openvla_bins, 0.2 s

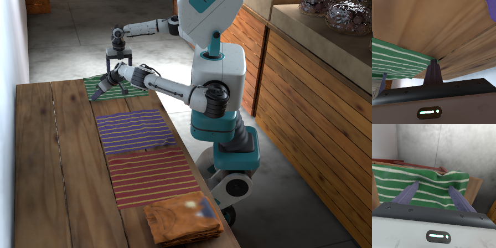R -361 -255 2342, -6 85 53, 95 -12 30, 101. L -453 -131 2125, -64 44 63, -44 46 -77, 0. Base. Camera 1864, 6 -84 -53

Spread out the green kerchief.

128 126 131 128 128 128 201 126 127 131 128 127 129 0 128 128 128
